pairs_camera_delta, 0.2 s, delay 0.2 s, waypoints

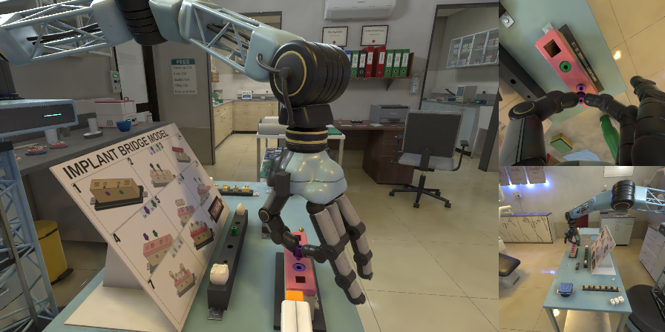R 84 142 440, 1 96 29, 75 18 -64, 7, tips 0 -18 157, 30 94 176, 0 13 160, -30 102 174. Camera 1224, -1 -96 -29

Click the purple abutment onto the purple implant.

position x=+2 y=+4 z=+1 rotation rx=+0.0 ry=+0.6 rz=+0.2 grip=-7 thumb thumb_x=+0 thumb_y=+3 thumb_z=-1 index index_x=+0 index_y=+0 index_z=+0 middle middle_x=+0 middle_y=-7 middle_z=-3 ring ring_x=+0 ring_y=+5 ring_z=-4
